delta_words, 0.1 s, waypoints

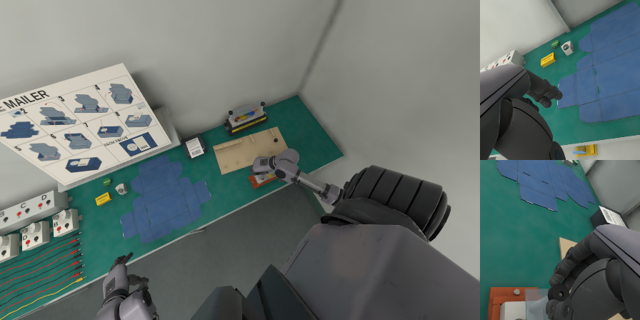R 97 821 243, -1 100 -1, -99 -1 12, 16, tips 13 33 123, 22 61 125, 5 65 126, -12 43 56, -28 40 51. L -397 723 -166, 0 100 0, 74 0 -67, 96, tips 15 12 123, 26 -105 124, 5 -106 125, -16 -106 122, -40 -102 103. Base. Camera 1729, 0 93 36, 100 0 0

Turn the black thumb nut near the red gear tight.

R right 2 away 2 cw 14 tipright 1 close 15t506524490i499489496m500483493r500500500l500499500 L right 1 away 1 B500500500
